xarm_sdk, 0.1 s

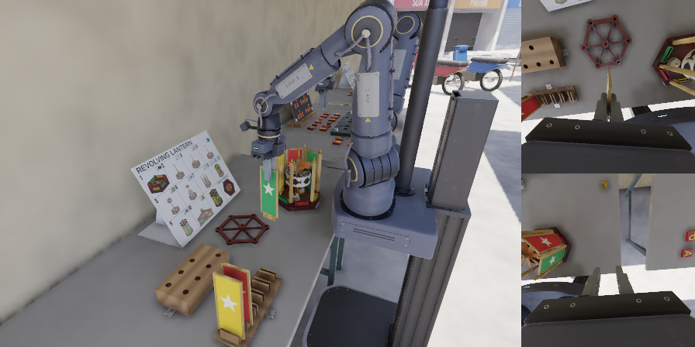R 340 -350 1148, 0 -1 -100, 0 -100 1, 28. L 346 233 1058, 0 1 -100, -25 -97 -1, 4. Base. Camera 8 988 1460, 40 -81 -43, -90 -43 -2
right.set_servo_cartesian([340.1, -350.5, 1147.9, 179.7, -0.1, 0.1])
right.set_gripper_position(214)
left.set_servo_cartesian([345.9, 233.4, 1057.6, -179.5, 0.1, -14.2])
left.set_gripper_position(32)
base.move(0.0, 0.0, 0.0)

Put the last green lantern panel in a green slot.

right.set_servo_cartesian([340.0, -350.3, 1147.9, 179.7, -0.1, 0.1])
left.set_servo_cartesian([357.9, 182.4, 1056.1, -180.0, -0.1, -16.2])
left.set_gripper_position(1)
base.move(0.1, -0.1, 0.0)
